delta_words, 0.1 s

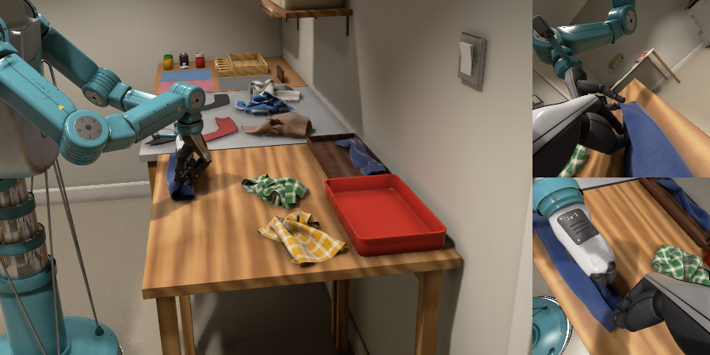R -236 553 1418, -56 82 -11, 76 56 34, 0, tips 15 38 125, 16 52 126, 7 45 63. L -230 587 1487, 10 91 -39, -21 41 89, 0, tips 14 -42 124, 17 -51 125, 6 -45 63. Base. Camera 603, -1 37 93, 100 3 0

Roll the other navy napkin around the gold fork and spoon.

R right 8 away 1 tipnear 1 tipleft 1 open 1t501515495i502486495m500500500 L down 1 open 1t502490497i503513495m500500500
